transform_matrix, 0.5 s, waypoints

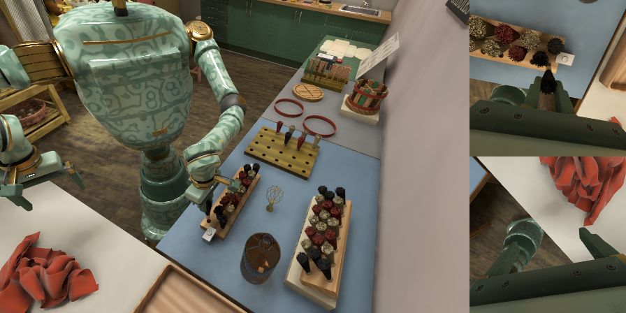R 313 -341 207, 1 0 -100, 0 -100 0, 110. L 513 -1 131, 1 1 -100, 44 -90 0, 24. Base. Camera 827 -158 710, -54 44 -72, 57 82 6
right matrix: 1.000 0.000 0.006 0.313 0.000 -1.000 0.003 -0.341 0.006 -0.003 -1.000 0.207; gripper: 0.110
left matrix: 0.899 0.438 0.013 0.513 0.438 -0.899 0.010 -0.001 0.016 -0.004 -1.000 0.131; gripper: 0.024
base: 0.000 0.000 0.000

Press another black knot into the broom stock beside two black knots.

right matrix: 1.000 0.000 0.006 0.312 0.000 -1.000 0.003 -0.341 0.006 -0.003 -1.000 0.207
left matrix: 0.898 0.440 0.013 0.514 0.440 -0.898 0.004 0.001 0.014 0.002 -1.000 0.120; gripper: 0.000
